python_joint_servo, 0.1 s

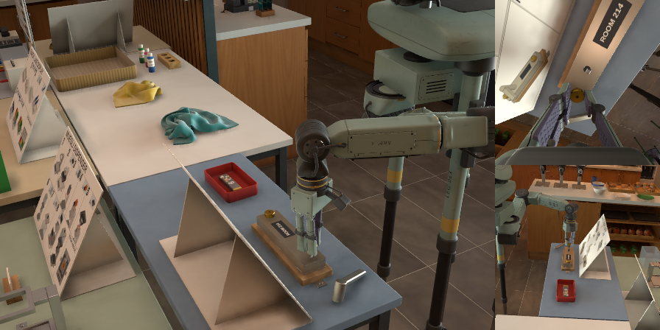R joints -100 110 81 118 68 88 -144, 550 252 890, -1 0 -100, -82 -58 0, 23. Torso joints 589. Base. Camera 951 1171 1621, -24 -85 -47, -95 29 -4
arm.servo_j([-1.752, 1.923, 1.421, 2.064, 1.193, 1.536, -2.515])
arm.gripper.move(0.023)
torso.move(0.589)
base.move(0.000, 0.000, 0.000)

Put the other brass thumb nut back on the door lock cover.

arm.servo_j([-1.756, 1.924, 1.443, 2.074, 1.204, 1.506, -2.600])
arm.gripper.move(0.015)
